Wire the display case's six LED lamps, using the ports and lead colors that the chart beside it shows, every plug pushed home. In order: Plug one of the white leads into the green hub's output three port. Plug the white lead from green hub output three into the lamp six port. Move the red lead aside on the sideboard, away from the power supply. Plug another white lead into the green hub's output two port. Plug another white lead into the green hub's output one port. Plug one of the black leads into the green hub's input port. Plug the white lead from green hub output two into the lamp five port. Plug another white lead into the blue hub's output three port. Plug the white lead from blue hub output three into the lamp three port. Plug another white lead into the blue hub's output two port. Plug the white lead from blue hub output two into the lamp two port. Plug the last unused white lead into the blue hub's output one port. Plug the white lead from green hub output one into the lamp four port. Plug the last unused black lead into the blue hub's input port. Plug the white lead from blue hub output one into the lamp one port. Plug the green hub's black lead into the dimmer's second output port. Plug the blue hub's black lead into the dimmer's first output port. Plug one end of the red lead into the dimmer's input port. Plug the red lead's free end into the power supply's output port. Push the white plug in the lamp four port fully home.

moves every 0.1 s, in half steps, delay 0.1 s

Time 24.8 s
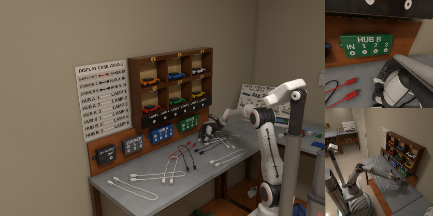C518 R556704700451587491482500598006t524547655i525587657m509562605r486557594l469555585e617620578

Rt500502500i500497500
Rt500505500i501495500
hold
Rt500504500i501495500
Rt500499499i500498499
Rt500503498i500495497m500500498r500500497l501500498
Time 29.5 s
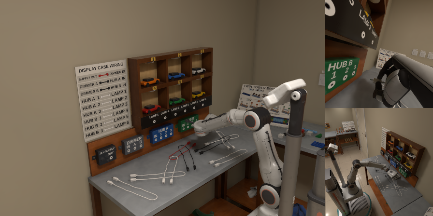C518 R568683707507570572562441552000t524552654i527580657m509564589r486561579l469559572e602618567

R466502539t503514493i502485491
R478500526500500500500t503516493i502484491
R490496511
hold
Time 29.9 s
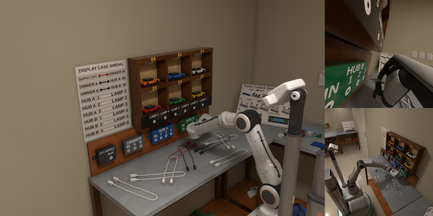C518 R561683714508567574562439549000t525552654i526580657m509564589r486561579l469559572e597622573

Rt503511495i503488493m500500499
Rt502507497i501493496r500501499l500501499
hold
hold
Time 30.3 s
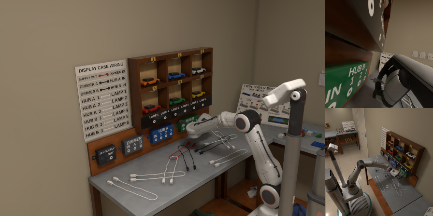C518 R561683714508567574562439549000t525552654i526580657m509564588r486561579l469560572e597622573

R504498499m500500501l501499500
hold
hold
R490498509497500497500
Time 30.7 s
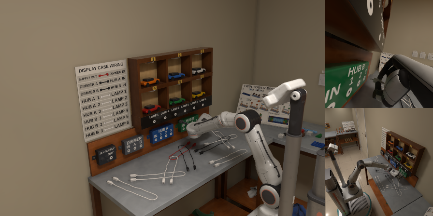C518 R561683715508567574562439549000t525552654i526581657m509564589r486562579l469559572e597622573

R478498518495500495500
R481500515
R491498506500500498500i502492496r499500500l500500501
R497496505t501507497
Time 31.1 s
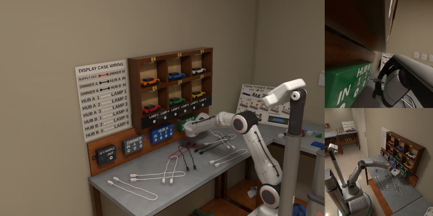C518 R558683717510569572561439550000t525552654i526581657m509564589r486562579l469559572e595624576

R497496505
R497498505
R497498503l501500500
hold
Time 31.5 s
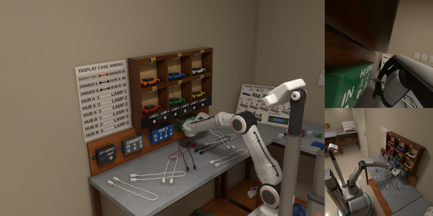C518 R557683719510568572560438550000t525552654i526581657m509564589r485561579l468559572e594625577

hold
hold
R500498500
R498498500
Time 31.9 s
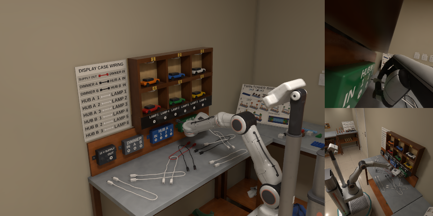C518 R557683719510568572560438550000t525552654i526581657m509564589r485561579l469559572e594625577

R497500503
R495502505
R494502508t502509496i501490494
R494502508t502511496i502488494
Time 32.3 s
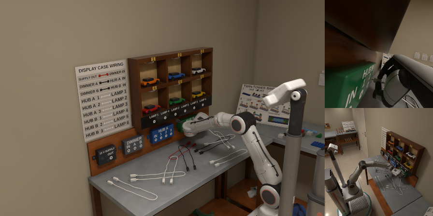C518 R556683720510568572561438550000t525552654i526580657m509564589r485561579l469559572e593626578

R494502508t502513495i502487493
Rt503514494i503485492
R495500505t503516493i503484491
hold
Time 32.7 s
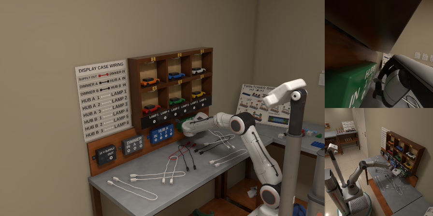C518 R556683721510568572561438550000t524552654i526581656m509564589r485561579l469559572e593627578

hold
R493500506
R492500508
R490500509
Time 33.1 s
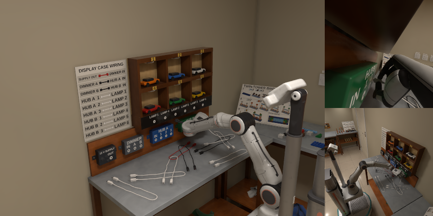C518 R555683721509568573561438550000t523552654i526581656m509564589r485561579l469559572e592627579

R490500511
hold
R493500504
hold
hold
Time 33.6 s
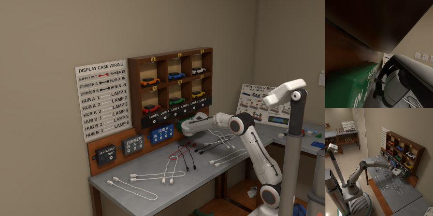C518 R555683722510568573561438550000t523552654i526581656m509564589r485561579l468559572e592628579

R497500503t503508497i502491496
R500500500t500501500i500499500l500500501
Rt500499500i500501500l500500501
Rt500498500i500502500l501500500
R500500500t500497500i500502500l501500500
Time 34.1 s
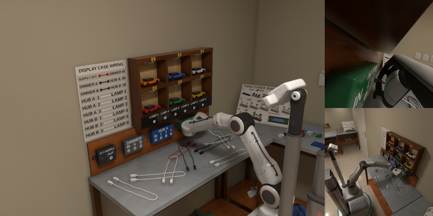C518 R554683722509568573560438550002t523551654i526583657m509564589r485562579l468559573e592628579

Rt500497500i499502500
Ri499503499
hold
Rm500499503r500499502l500499502
Rt501499500i500501500m500499508r501497505l501497504
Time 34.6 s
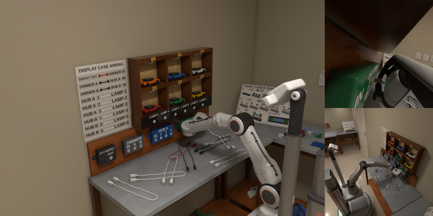C518 R554683722510568572560438550006t523548654i525586656m509564589r485561579l468559573e592628579

R503496495m500499508r501497509l501497508
R517492477m500500509r500498505l501499505
R532488455m500500503r500499503l501500503
R545480431494500501500m499500503r500500503l501500502
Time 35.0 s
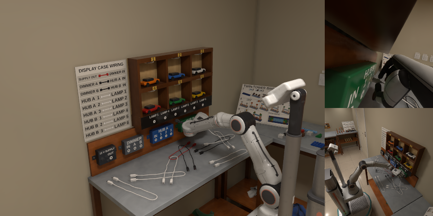C518 R558682717510568573560438550007t524547654i525587656m509563600r486558587l469557579e595624575

R555476414486500503500m499500503
R564474410475498506500r500500503l500500502
R569478411465496509500m500500503r500500503l500500502
R556486428459492510500m500500503r500500503l500500502
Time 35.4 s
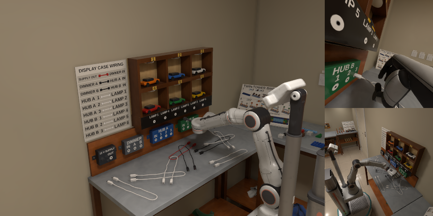C518 R571678698505579561562449560007t524547654i525587656m509562602r486558591l469556582e609613557

R540498447457490511500l501500502
R526506463457486511500m500500502r500499502
R520510472460482512500l501499501
R516514482464480513500m500500501
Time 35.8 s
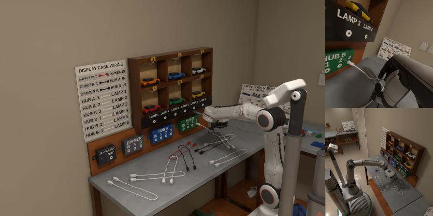C518 R577681687493594535557475578006t524547654i525587656m509562605r486557593l470556584e617611549

R511516487468478512500
R508518490472476513500
R506520490477476514500
R504520493479476514500
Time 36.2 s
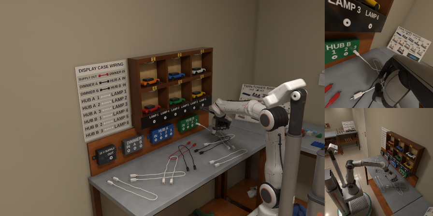C518 R578685684480597512543498590006t524547654i525587656m509562605r486557594l470555584e619610549

R503522495481476515500
R501520498485474516500
R501520498489472515500
R499518496491472515500
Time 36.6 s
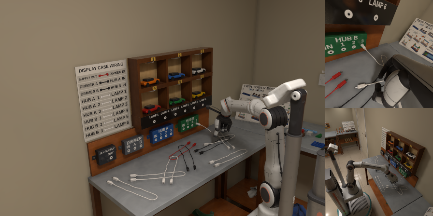C518 R577690682470595495523512596006t524547654i525587656m509562605r486557594l470555584e620611553

R497516497494472516500
R496512499498472515500
R494510500502472516500
R492506500506472515500
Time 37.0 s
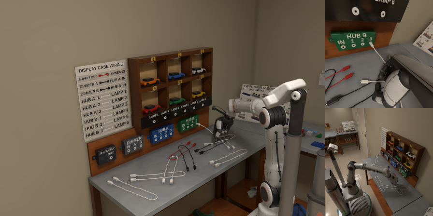C518 R575692682462592486500516599006t524547654i525587656m509562605r486557594l470555584e621612558

R492506500508472515500
R488508503508472517500
R488510503510474516500
R488510503512478514500
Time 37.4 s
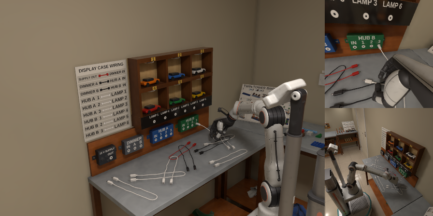C518 R572694682457589483478508597006t524547654i525587656m509562605r486557594l470555584e622613562

R490510502509484510500
R493508504506488509500
R497506503506492507500
R498502500
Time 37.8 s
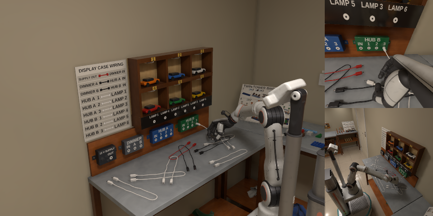C518 R571696684453587484467500595006t524547654i525587656m509562605r486557594l470555584e623614565

hold
hold
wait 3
R499498496
hold
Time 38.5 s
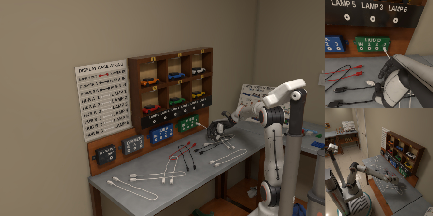C518 R570696684453587484468500595006t524547654i525587656m509562605r486557594l470555584e623614565

hold
hold
R488510495
R477522489
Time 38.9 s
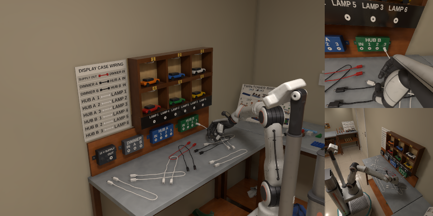C518 R569696683453587484468500595006t524547654i525587656m509562605r486557594l470555584e623614565

R472528486
R474524488
R481522490
R490520494
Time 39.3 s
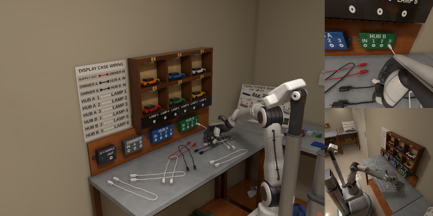C518 R564702681453587484467500595006t524547654i525587656m509562605r486557594l470555584e621614565

R497516497
R500510498
hold
Rt500500501
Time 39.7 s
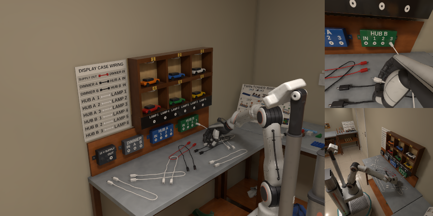C518 R563705681453587484468500595006t524547654i525587656m509562605r486557594l470555584e621614566

hold
Ri500499500
Rt500502501i500497501
Rt500504500i500495500
hold
Rt500504500i501495500
Ri500499500
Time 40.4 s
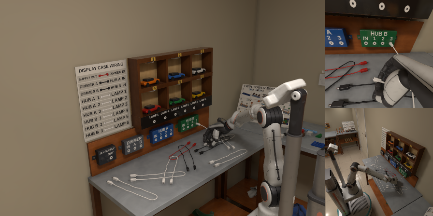C518 R563705681453587484468500595001t525550654i525584657m509562605r486557594l470555584e621614566

Rt500498500i500501500
Rt500502499i501495498m500500499r500500499l500500499
R500500500t500507497i501491496m500500495r500500496l500501497
Rt501511496i502488495l501501496
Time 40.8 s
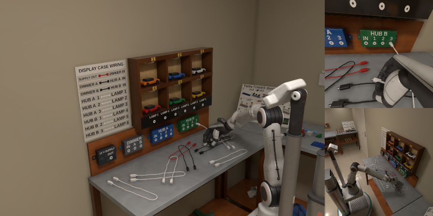C518 R563705681453587484468500595000t525550654i526582656m509562604r486557593l470555584e621614566

Rt501511495m500500495r500500496l501501496
Rt500507497i501493497m500500496r500500496l501501496
Rt500504499i500495498m500500496r500500496
Rm500500496r500501496l500501497
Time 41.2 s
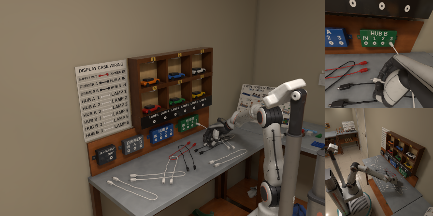C518 R563705681453587484468500595000t525551654i526581656m509562598r486557588l470557579e621614566

R500496498t500506498i501494497m500500496r499501496l500501497
R500472498t501510496i502490495m500500496r499501496l500501497
R499444496500502498500m500500496r499501496l500501497
R500416492500506494500t501509496i502491496m500501496l500501497
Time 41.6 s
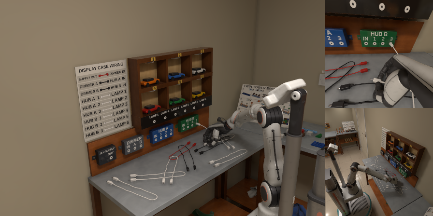C518 R563701681453587484468500595000t524551654i526581657m509562593r486558583l469558575e621614563

R501406485501512487500t501510495i502489495r500502498
R506410492501520485500t501512495i502488494m500502498
R513420503497528488500t502513494i503486493r500502499
R519434510496532493500t502515494i503485492r499502499
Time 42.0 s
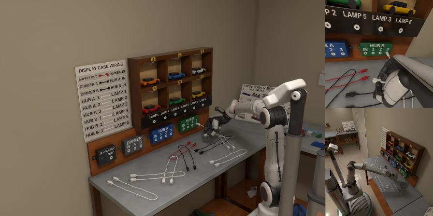C518 R564682679458590489480502598000t524552654i526580657m509564589r486559580l469559572e621611554

R521440511497536495500t502516492i503484490
R524446513497538497500
R525448517498540499500r500501499
R523452519500540498500i503484491
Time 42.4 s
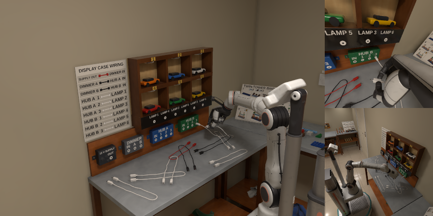C518 R569670683458591499508505600000t524552654i526580657m509564589r485561580l469559572e622610549

R525454518500542498500
R524454521502544500500
R522454523504546501500
R521456526507546502500
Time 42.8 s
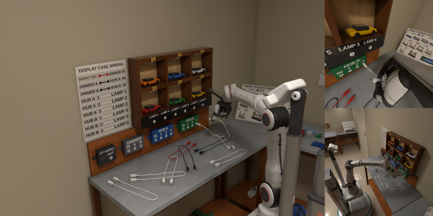C518 R574660688459590513539505592000t524553654i528580657m509564589r486561579l469559572e621610549

R518458531509548504500
R510462541509548504500
R498464550511546503500
R481474556509536504500
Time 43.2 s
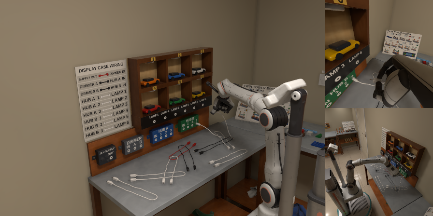C518 R578650697463587533569502572000t524553654i528580657m509564589r486561579l469559572e617612555

R466486556507522502500
R464496548
R471500532501500498500
R487500514t504516493
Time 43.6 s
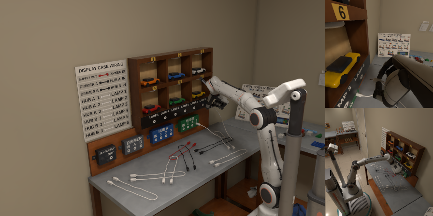C518 R571648708467585540579501562000t524553654i528580657m509564589r486561579l469559572e611616567

R497500503t503514494i501485492
Rt503512494i501487493
R500498498500500502500t502508497i500491496m500500499r500501499l500501499
Rt502507497i501493496
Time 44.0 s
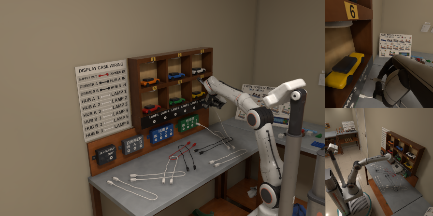C518 R570648709468586540578500562000t524552654i526580657m509564589r486561579l469559572e610616568

R501498498
Rl501499501
R500498500
R494498508503502503500
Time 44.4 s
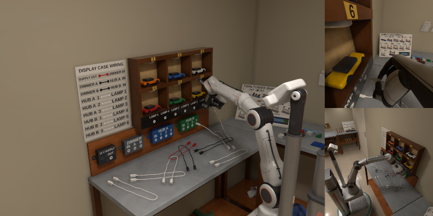C518 R570648709467585540578500562000t525552654i526581657m509564588r486562579l469560572e610616568

R487498514503506505500
R488500511
R493500506t502508497i502491496m500500501r500499500
R497496503t502507497i502492496
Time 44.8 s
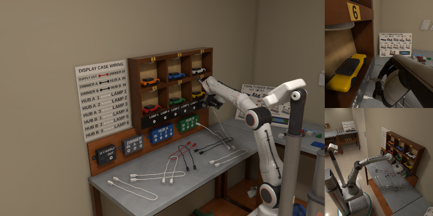C518 R567648712466584542580501560000t525552654i526581657m509564588r486562579l469559572e609618570

R497498503
R495498505t501507497i501492496
R497498505
R497496503502500501500t502509496i501491495
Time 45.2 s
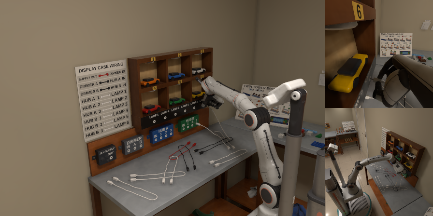C518 R567648713466584543580501560000t524552654i526581657m509564589r486561579l469559572e608618572

Rt503511496i502489495
Rt503512495i502487494
Rt504514494i503486493
R498500500t504516492i503484491
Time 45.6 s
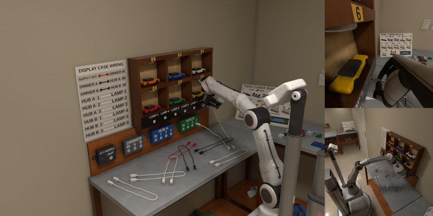C518 R567648713466583543580501560000t523552654i526581657m509564589r486561579l469559572e608618571

R501500498
R502500493
R506498492
R508498492t503512495i503488494r499501499
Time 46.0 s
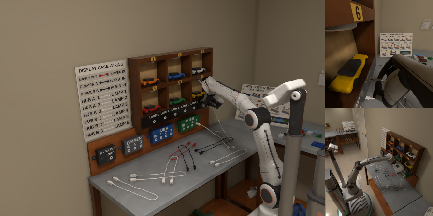C518 R567648713466583543580501560000t524552654i526580657m509564589r486561579l469559572e609618570

Rt502508497i501492496m500500499l500501499
Rt502507498i501493497
Rt502507497
Rl501500501
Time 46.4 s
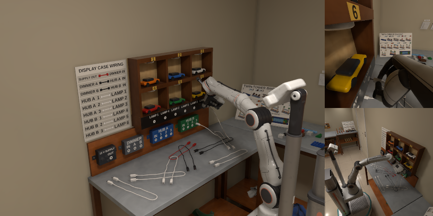C518 R568648712466583543580501560000t525552654i526581657m509564588r485562579l468560571e609617570

hold
hold
R501496498
R503496497
hold
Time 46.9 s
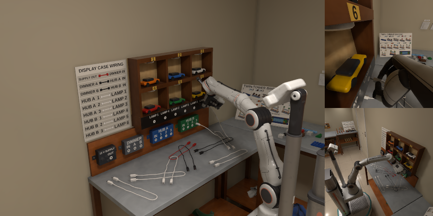C518 R568648712466584543580501560000t525552654i526581657m509564588r485562579l468560572e609617570

hold
hold
R498502500
R496506501498500500500
R495504503
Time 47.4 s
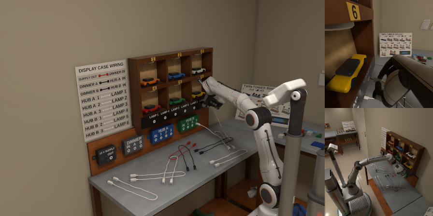C518 R567649713466584543580502560000t525552654i526581657m509564588r485562579l468560572e609618570

R495500505
R495500505
R497498503
R498496500t501508497i502491496m500500501
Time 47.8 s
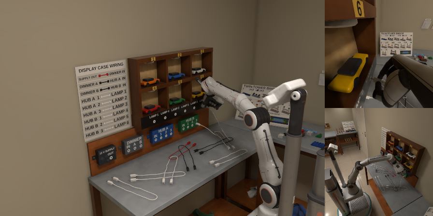C518 R566649714466584542580502560000t525552654i526581657m509564588r485562579l468560572e608619572

R498498500t501510496i502490495
Rt501511495i502488494
Rt502513494i503486493
Rt502515493i503484491
